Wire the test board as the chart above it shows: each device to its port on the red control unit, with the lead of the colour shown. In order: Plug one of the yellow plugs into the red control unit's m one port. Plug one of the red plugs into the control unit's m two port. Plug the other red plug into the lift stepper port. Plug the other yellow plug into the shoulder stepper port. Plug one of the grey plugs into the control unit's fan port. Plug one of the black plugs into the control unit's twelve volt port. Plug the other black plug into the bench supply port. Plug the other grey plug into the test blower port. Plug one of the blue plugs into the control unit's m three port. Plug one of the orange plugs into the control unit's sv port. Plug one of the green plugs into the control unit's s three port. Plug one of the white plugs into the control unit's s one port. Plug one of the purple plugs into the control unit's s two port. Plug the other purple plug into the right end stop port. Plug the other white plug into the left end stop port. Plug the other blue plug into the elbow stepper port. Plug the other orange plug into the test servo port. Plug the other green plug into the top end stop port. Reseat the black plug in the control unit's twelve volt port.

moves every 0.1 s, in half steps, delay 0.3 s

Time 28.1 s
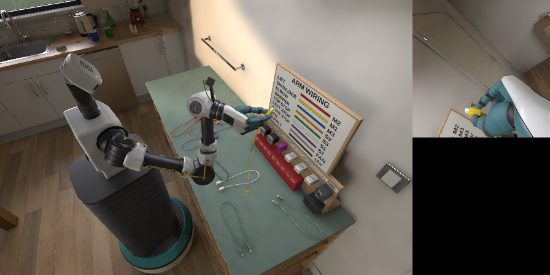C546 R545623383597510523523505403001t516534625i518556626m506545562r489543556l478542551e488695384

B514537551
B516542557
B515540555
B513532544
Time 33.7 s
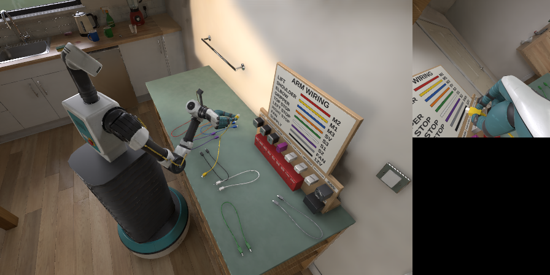C546 R533687448597521510514485402001t517535624i516556626m506545562r489543556l478542551e449734420

R540578519517462542500
R533576518519464543500
R525574517522468542500
R519574517523470542500
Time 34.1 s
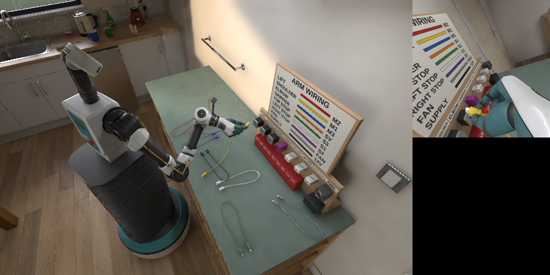C546 R543703452583542537540500409001t517535624i516556626m506545562r489543556l478542551e455728403

R513570516525472543500
R507568514528474547500
R501562513532478548500
R497558512535482550500
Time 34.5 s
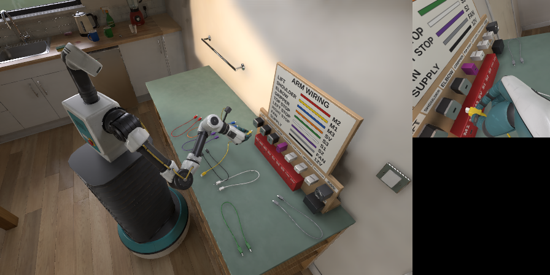C546 R548720456558555560555528421001t517535624i516556626m506545562r489543556l478542551e463715385

R493550512537488550500
R491542511540492549500
R489534511540498549500
R491524507541502548500
